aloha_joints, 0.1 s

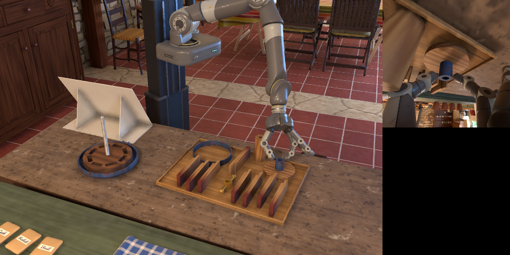R joints -23 66 -28 97 117 -5 -144, 711 -111 77, 39 -42 -82, 73 69 0, 36, tips 0 -34 175, 30 122 160, 0 26 176, -30 121 160. Torso joints 933. Base. Camera 1410 -1295 957, -62 61 -49, 71 71 -2
[-0.399, 1.150, -0.497, 1.691, 2.048, -0.096, -2.517, 0.24, 0.000, -0.034, 0.175, 0.030, 0.122, 0.160, 0.000, 0.026, 0.176, -0.030, 0.121, 0.160, 0.933, 0.000, 0.000, 0.000]

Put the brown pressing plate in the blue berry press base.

[-0.386, 1.185, -0.500, 1.658, 2.037, -0.082, -2.507, 0.31, 0.000, -0.037, 0.176, 0.030, 0.125, 0.157, 0.000, 0.034, 0.178, -0.030, 0.125, 0.156, 0.933, 0.000, 0.000, 0.000]
